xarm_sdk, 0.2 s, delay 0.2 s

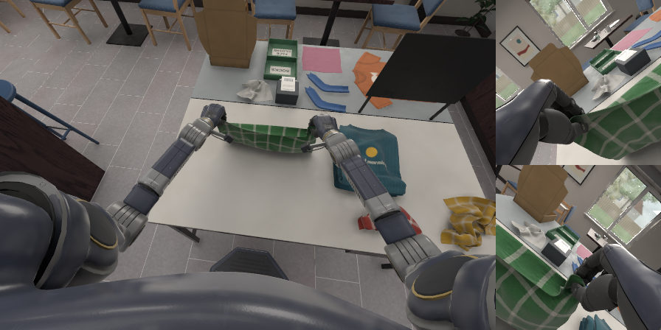R 632 -171 1027, 43 9 -90, 88 19 44, 0, tips 15 46 121, 21 57 125, 4 57 124, -13 53 122, -28 55 109. L 629 188 1026, 43 -6 -90, -89 12 -43, 0, tips 16 -39 125, 21 -52 126, 4 -48 126, -12 -47 122, -28 -49 109. Base. Head 8 62. Camera 98 9 1681, 46 7 -88, 14 -99 0
right.set_servo_cartesian([632.5, -170.5, 1027.1, 154.1, 0.1, 102.2])
right.set_gripper_position(0)
right.move_thumb(14.8, 46.3, 120.9)
right.move_index(20.9, 57.3, 125.0)
right.move_middle(3.9, 56.5, 123.9)
right.move_ring(-12.6, 53.2, 121.6)
right.move_little(-28.0, 55.3, 109.0)
left.set_servo_cartesian([629.5, 187.7, 1025.7, -154.3, 0.0, -97.5])
left.set_gripper_position(0)
left.move_thumb(15.6, -39.5, 125.0)
left.move_index(21.3, -51.7, 126.1)
left.move_middle(4.1, -48.3, 125.6)
left.move_ring(-12.4, -46.9, 121.9)
left.move_little(-27.9, -49.5, 109.4)
base.move(0.0, 0.0, 0.0)
head.move(8.1, 61.9)

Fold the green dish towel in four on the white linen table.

right.set_servo_cartesian([579.4, -170.7, 996.8, 159.0, 0.1, 102.4])
right.move_thumb(17.1, 57.7, 115.9)
right.move_index(20.2, 46.7, 121.0)
right.move_middle(4.1, 53.8, 122.7)
right.move_ring(-12.6, 53.1, 121.6)
right.move_little(-27.9, 55.2, 109.0)
left.set_servo_cartesian([576.5, 187.4, 995.5, -159.1, -0.1, -97.4])
left.move_thumb(17.6, -63.6, 114.3)
left.move_index(19.6, -37.9, 120.5)
left.move_middle(4.6, -41.8, 122.2)
left.move_little(-27.8, -49.4, 109.4)
base.move(0.0, -0.2, 0.0)
